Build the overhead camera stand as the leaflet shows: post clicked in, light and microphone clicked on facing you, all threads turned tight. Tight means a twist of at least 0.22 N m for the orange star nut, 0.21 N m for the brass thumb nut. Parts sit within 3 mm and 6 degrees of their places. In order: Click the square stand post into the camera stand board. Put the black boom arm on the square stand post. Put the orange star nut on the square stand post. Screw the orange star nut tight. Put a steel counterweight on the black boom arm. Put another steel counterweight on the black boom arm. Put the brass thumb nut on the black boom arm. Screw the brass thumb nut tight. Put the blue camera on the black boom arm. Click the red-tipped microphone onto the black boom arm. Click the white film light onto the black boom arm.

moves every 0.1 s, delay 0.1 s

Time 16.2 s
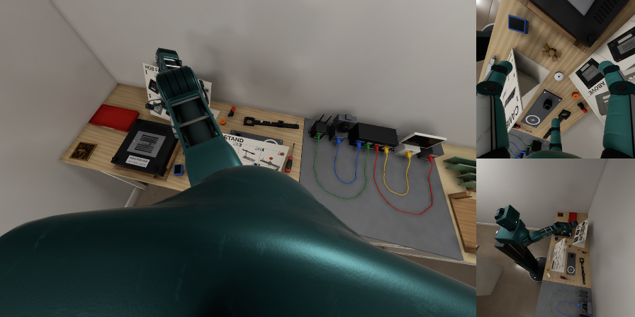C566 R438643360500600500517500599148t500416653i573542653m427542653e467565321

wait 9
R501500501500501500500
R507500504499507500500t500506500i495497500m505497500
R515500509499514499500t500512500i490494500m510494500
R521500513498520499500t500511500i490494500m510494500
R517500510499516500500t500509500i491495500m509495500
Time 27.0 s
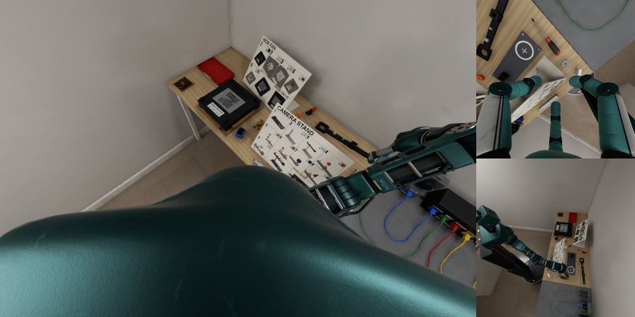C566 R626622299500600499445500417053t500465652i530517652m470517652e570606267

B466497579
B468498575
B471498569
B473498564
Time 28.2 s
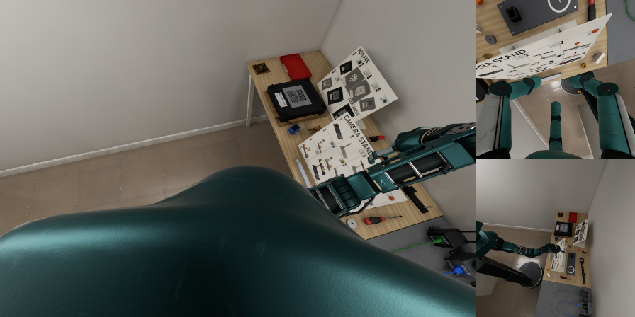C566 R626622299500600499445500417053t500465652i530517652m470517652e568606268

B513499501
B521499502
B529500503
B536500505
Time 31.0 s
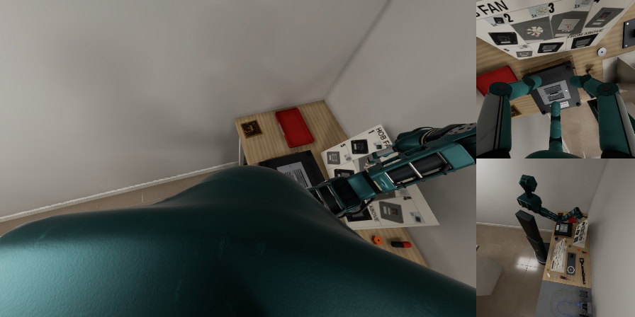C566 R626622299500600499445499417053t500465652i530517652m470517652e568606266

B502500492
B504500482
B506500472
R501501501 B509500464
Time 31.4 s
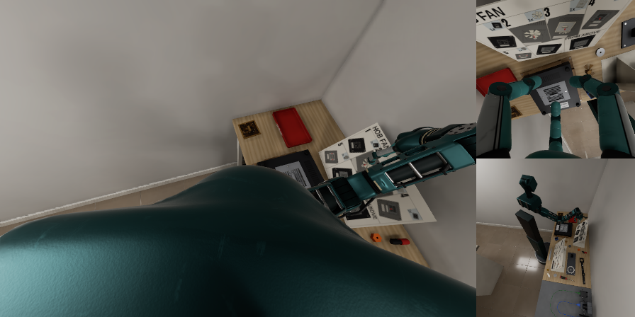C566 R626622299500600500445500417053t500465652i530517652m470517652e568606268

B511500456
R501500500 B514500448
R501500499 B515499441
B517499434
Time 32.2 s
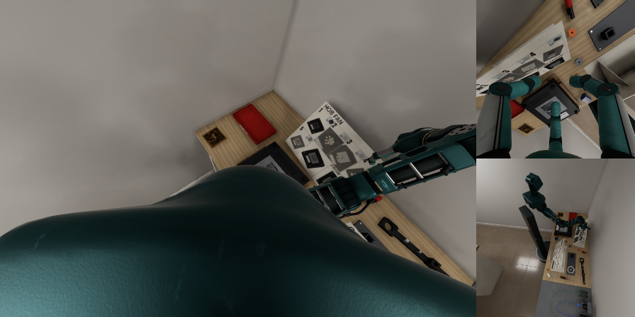C566 R626622298500600499445500417053t500465652i530517652m470517652e567606268

B522498414
B522498413
B522498414
B522498416
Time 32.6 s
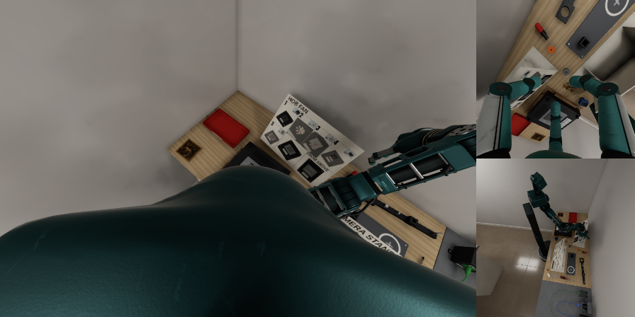C566 R626622298500600499445500417053t500465652i530517652m470517652e567606268

B521498418
B520499422
B519499426
B518499431
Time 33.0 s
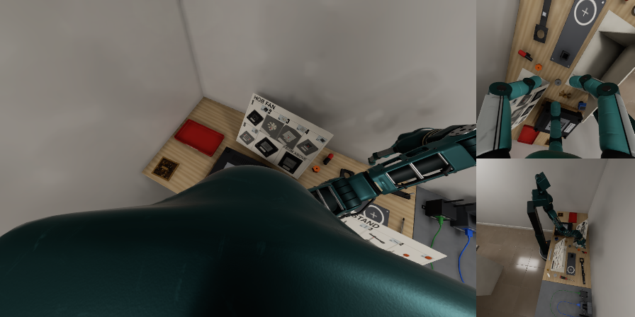C566 R626622298500600499445499417053t500465652i530517652m470517652e567606267

B516499436
B514499444
B513499452
B511499460
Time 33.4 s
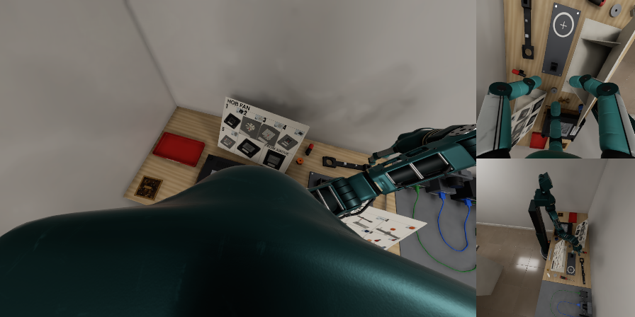C566 R626622298500600499445499417053t500465652i530517652m470517652e567606267

R499500501 B508500469
B505500478
B503500487
R499499500
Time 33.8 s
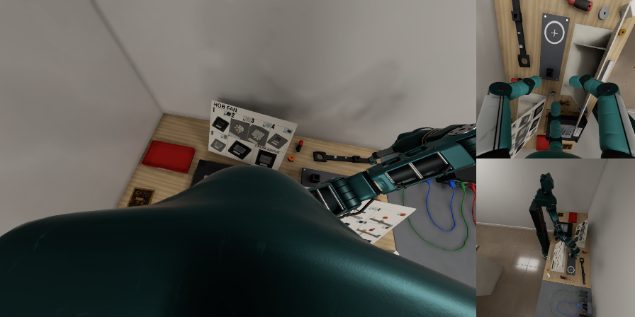C566 R626622299500600499445499417053t500465652i530517652m470517652e568606267

hold
hold
hold
hold
R497502491501502499500
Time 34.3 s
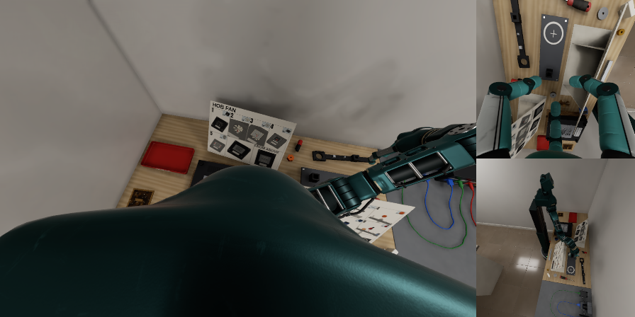C566 R626622299500600499445500417053t500465652i530517652m470517652e568606267

R493504480502504499500
R488506468502507498500
R484507461503509497500
R481511453504511497500
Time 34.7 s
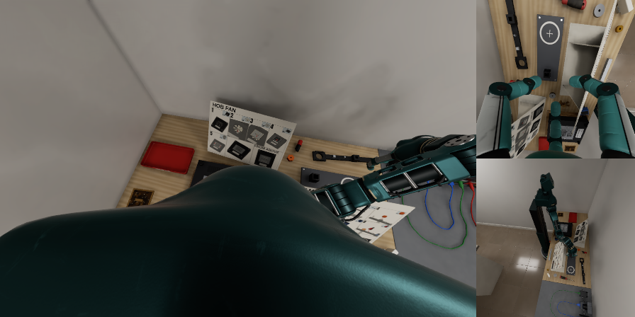C566 R623623292502600502440502420053t500465652i530517652m470517652e565611262

R479515449504512497500
R477520448503513498500
R476525449502514499500
R476532454501513500500
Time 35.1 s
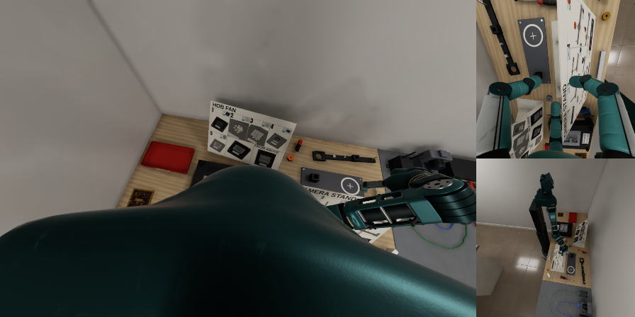C566 R615629272508599506428510432053t500465652i530517652m470517652e555623250

R477538459501512501500
R478544464500510503500
R479547467499510503500
R479549470498509503500
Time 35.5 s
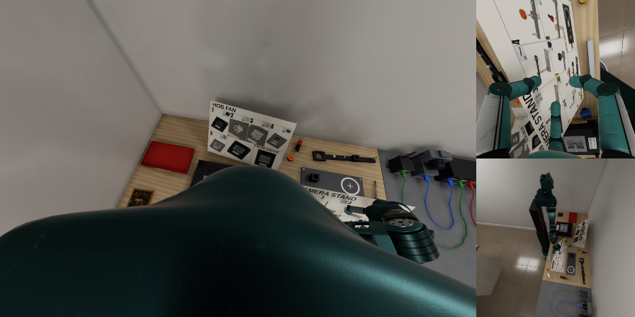C566 R606644254508599507417511445053t500465652i530517652m470517652e538634242

R479550472498509503500
R479551473498508503500
R479551474497508503500
R480550477497508503500
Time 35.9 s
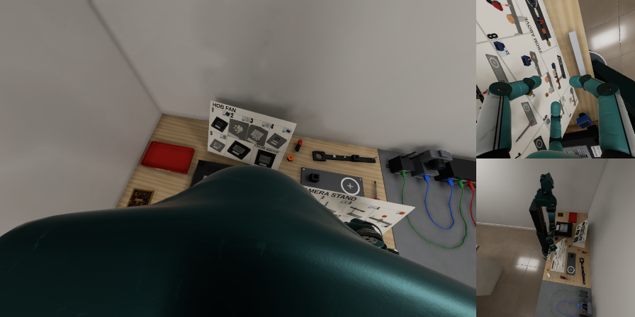C566 R597665242504600505410506456053t500465652i530517652m470517652e521639241

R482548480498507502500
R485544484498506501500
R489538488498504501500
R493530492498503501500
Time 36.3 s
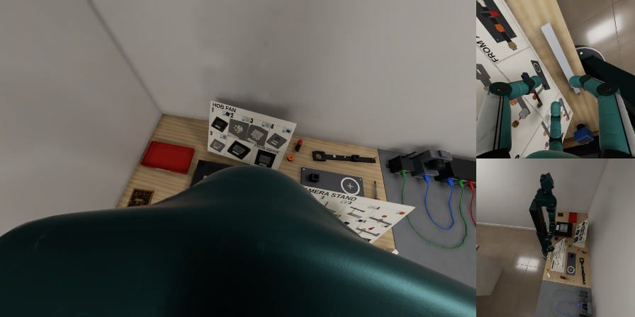C566 R589685233501600502406501466053t500465652i530517652m470517652e509641242

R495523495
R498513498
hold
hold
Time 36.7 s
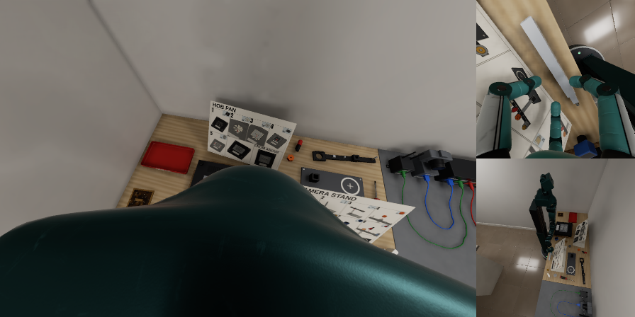C566 R587695231500600500405500468053t500465652i530517652m470517652e507641242

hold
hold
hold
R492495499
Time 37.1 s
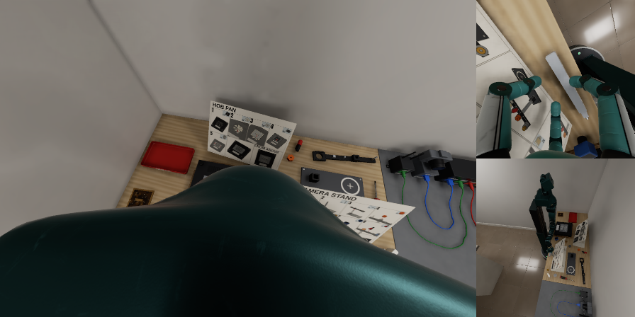C566 R587695231500600500405500468053t500465652i530517652m470517652e507641242

R483490499499500499500
R473492502
R468498504500501500500
R472505505
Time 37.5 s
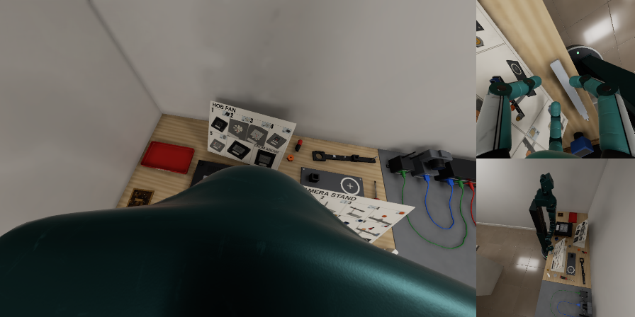C566 R581692231501600499405500468053t500465652i530517652m470517652e500641244

R481509504
R491507502501500500500
hold
R500500500
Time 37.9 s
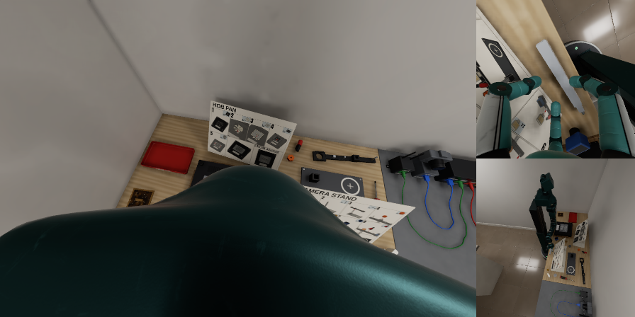C566 R572695232501600500405501469053t500465652i530517652m470517652e492640247

hold
R499499500500500501500
R496495499500499502500
R492492498499498503500
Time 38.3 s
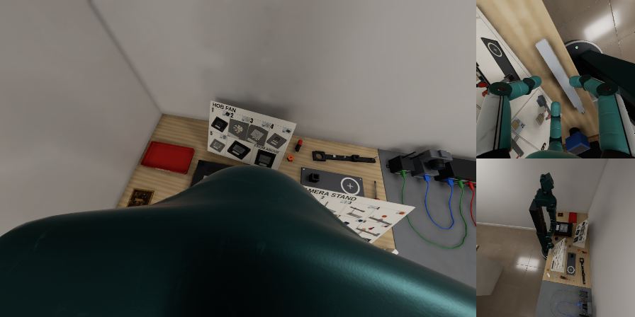C566 R572695232500600500405500469053t500465652i530517652m470517652e492640247

R486496500
R482502503500500501500
R484506505501501499500
R489506503500502498500
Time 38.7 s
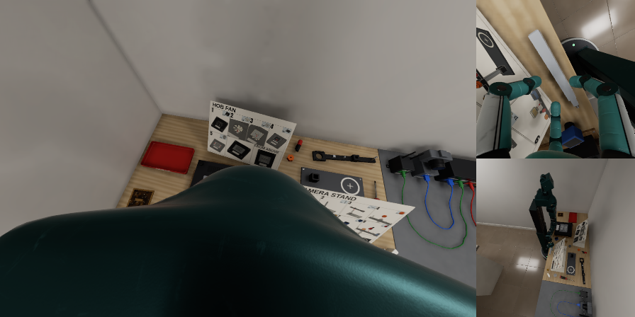C566 R566693232497600500405498468053t500465652i530517652m470517652e489640248

R495504501
hold
hold
hold
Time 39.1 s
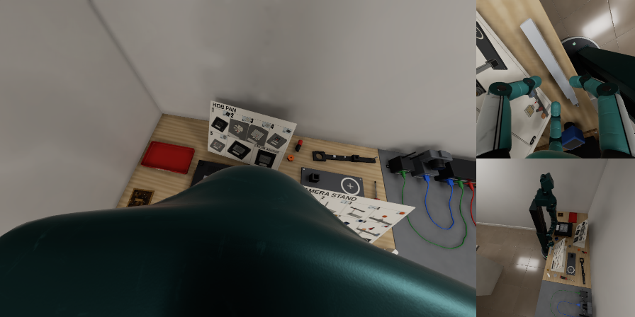C566 R564695233499600500405499469053t500465652i530517652m470517652e485639250

R500508501
R500516501500500499500
R500520501
R500518500
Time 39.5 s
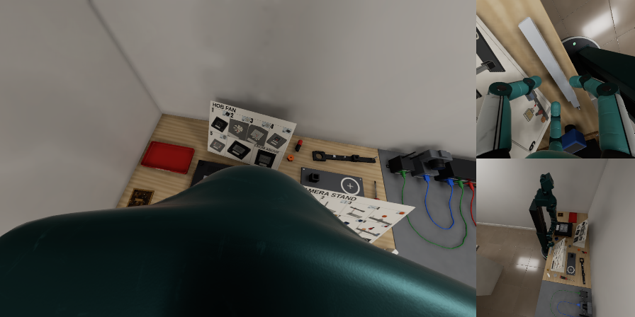C566 R564698233500600500405499469053t500465652i530517652m470517652e485639250

R500511500
hold
hold
hold
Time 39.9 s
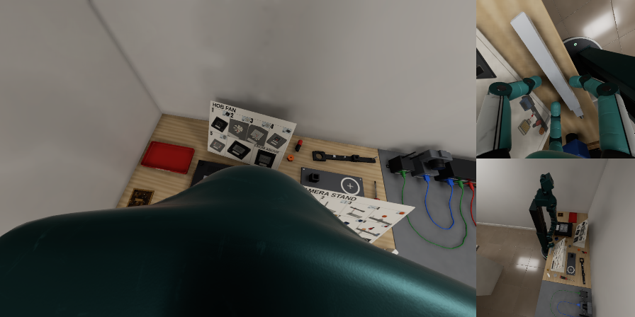C566 R564703233500600500405500469053t500465652i530517652m470517652e485639250

R500501500
R500503500
R501504500
R500504500
R500505500
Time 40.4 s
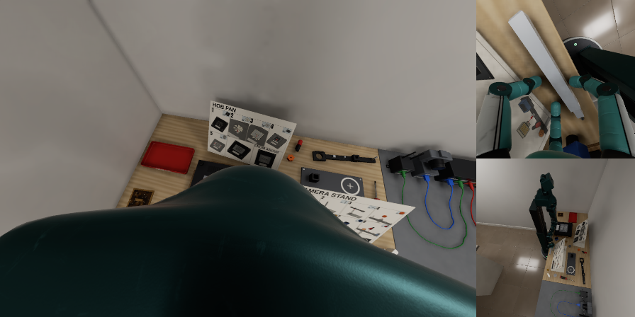C566 R564704233500600500405500469053t500465652i530517652m470517652e485639250

R500505500
R500505500
R500500500
hold
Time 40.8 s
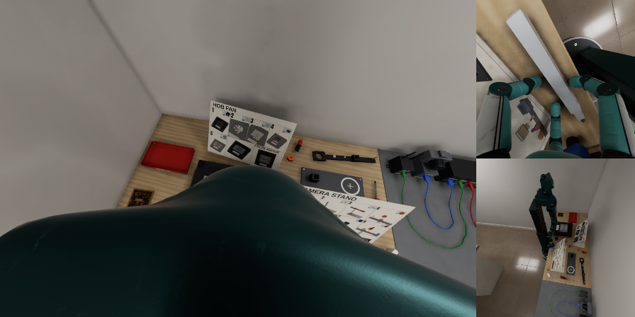C566 R565705233500600500405500469053t500464652i530517652m470517652e486639250

hold
hold
hold
hold
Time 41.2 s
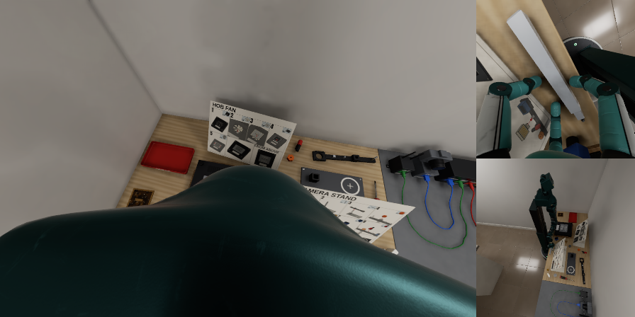C566 R564705233500600500405500469054t500465652i530518652m470518652e485639250

R500499500
hold
hold
hold
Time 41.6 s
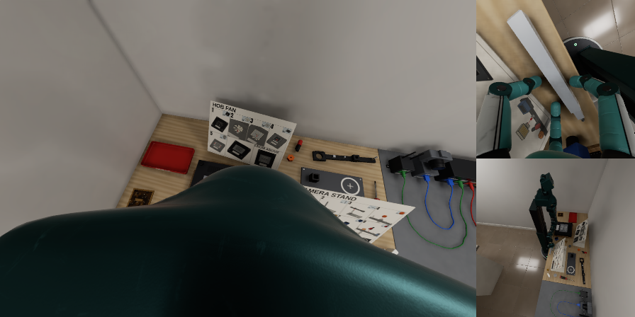C566 R564705233500600500405500469054t500465652i530518652m470518652e485639250

Rt500504500i496498500m504498500
hold
Rt500504500i496498500m504498500
Rt500504500i496498500m504498500
Rt500504500i496498500m504498500
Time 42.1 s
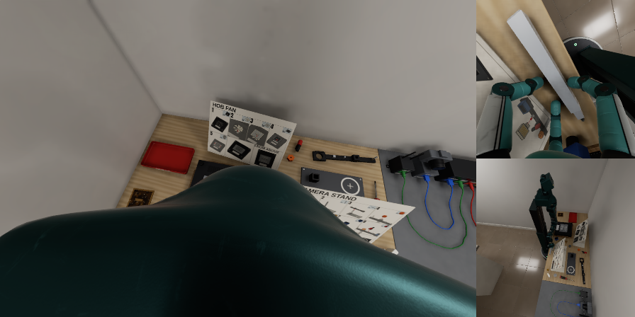C566 R564705233500600500405500469046t500468652i527516652m473516652e485639250

Rt500504500i496498500m504498500
Rt500504500i501500500m504498500
Rt500504500m504498500
Rt500504500m504498500
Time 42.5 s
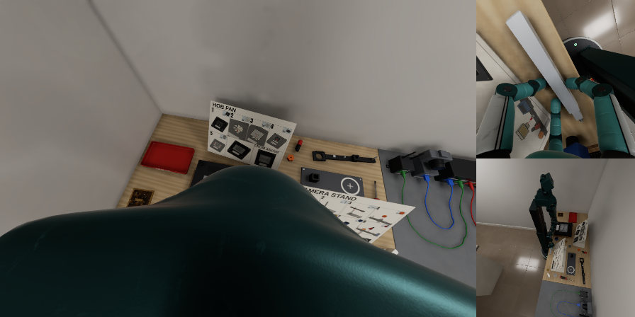C566 R564705233500600500405500469037t500473652i524514653m477513652e485639250

Rt500504500m504498500
Rt500504500m504498500
Rt500504500m504498500
Rt500504500m504498500
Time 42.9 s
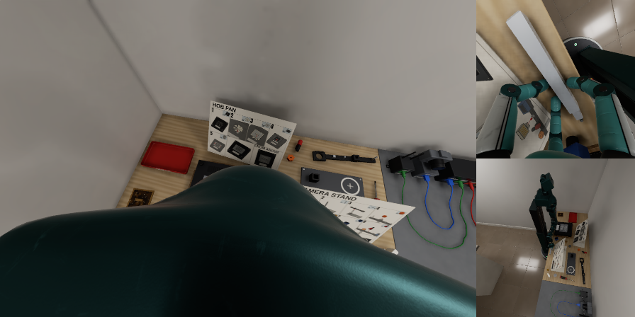C566 R564705233500600500405500469032t500478652i526515652m482511652e485639250

Rt500504500m504498500
Rt500504500m504498500
Rt500504500m504498500
Rt500504500m504498500
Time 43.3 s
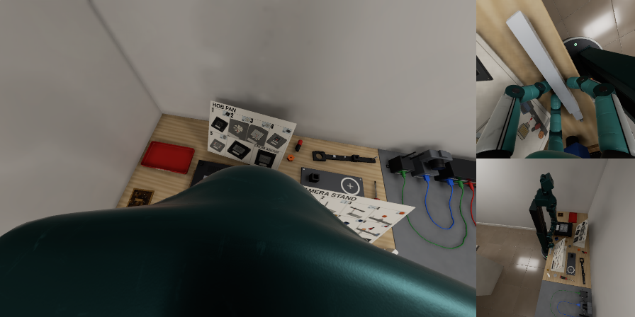C566 R564705233500600500405500469025t500483652i526515652m486508652e485639250

Rt500504500m504497500
Rt500504500m505497500
Rt500504501m505497500
Rt500504500m505497499
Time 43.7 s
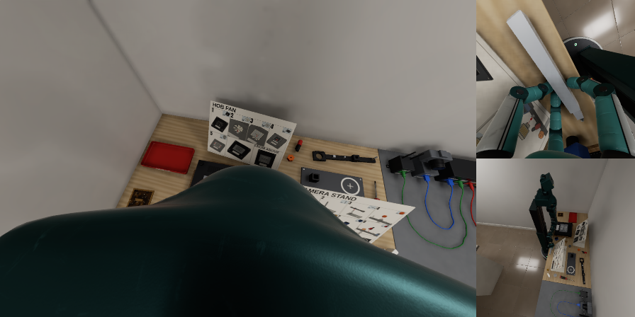C566 R564705233500600500405500469019t500488652i526515652m490506653e485639250

Rt500505500m501499499
Rt500502500i499499500m502499499
Rt500511494i485491494m515492490
Rt500519487i474485486m526485480
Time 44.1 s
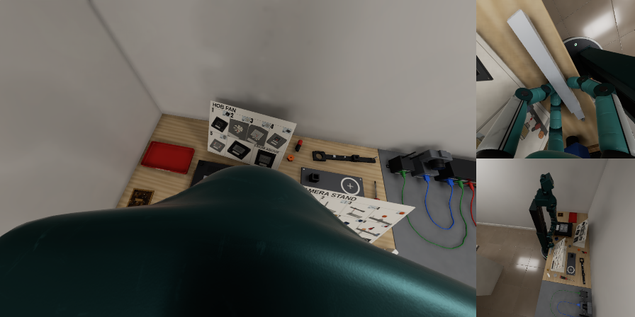C566 R564705233500600500405500469015t500492653i526515653m493504653e485639250

Rt500524483i468481480m531482473
hold
Rt500524484i468482481m531482473
Rt500524483i468481480m531482472
Rt500525482i467481479m532482471
R500499500i466481478m532481470
R500493500t500526481i465480477m533481468
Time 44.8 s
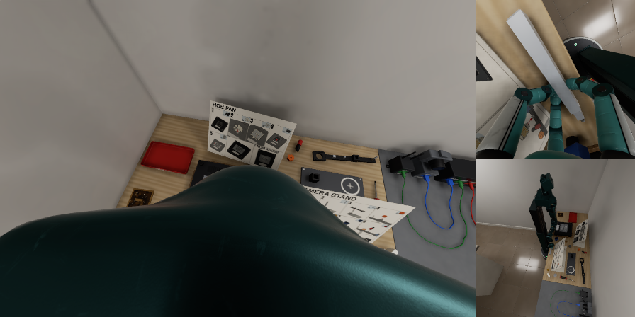C566 R564705233500600500405500469010t500494651i524514651m495503651e485639250

R500482500t500527480i465480476m534480467
R502469502499497500500i464479475m534480466
R507458504497493500500t500528479i463479474m535480465
R514450508492488498500t500530476i460477470m538478460
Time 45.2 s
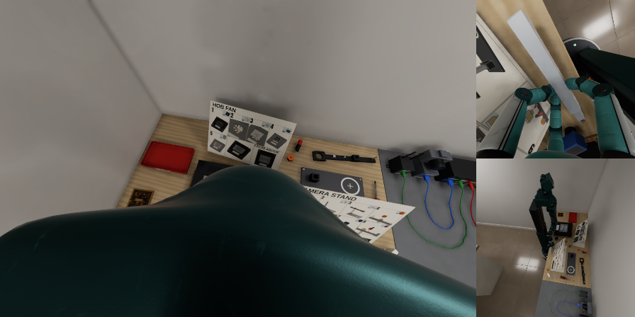C566 R565696234500600499406500467009t500494651i524514651m495503651e485639250

R520445512487482497500t500531475i460477469m538478459
R525442517483478495500
R527442521481476493500
R527443524479477491500
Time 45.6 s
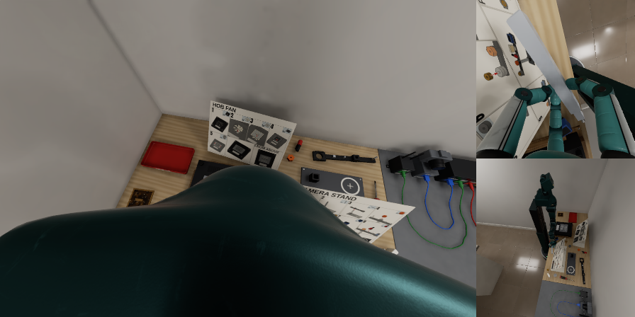C566 R573673239509598480418496444009t500494651i524514651m495503651e491640245

R526445525479478489500
R526446528479478489500
R525447530478478488500
R522450534476477488500
